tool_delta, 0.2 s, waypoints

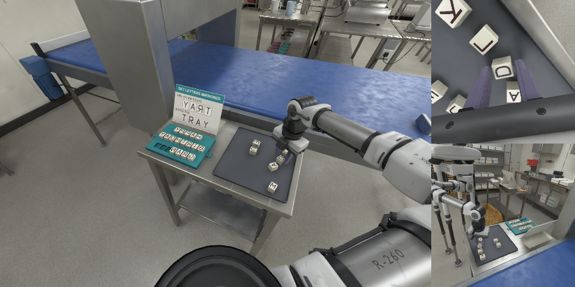R 249 528 440, 0 100 1, 56 1 -83, 33. Base. Head 2 46. Camera 559, 0 72 70, 100 0 0

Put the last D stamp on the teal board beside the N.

R500500504500500500500 B500500500
